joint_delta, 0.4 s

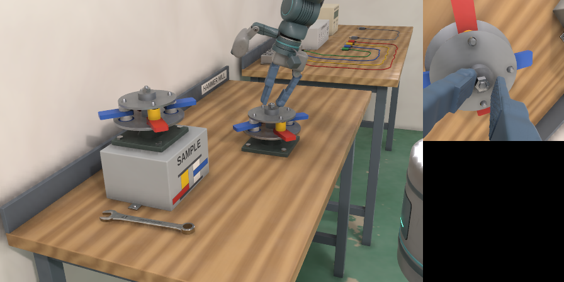R joints 25 25 115 28 29 20, 540 -177 135, 30 11 -95, 88 34 32, 24. Torso joints 180. Camera 174 982 530, 39 -84 -39, -91 -40 -4

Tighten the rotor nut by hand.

R522565381459723014500
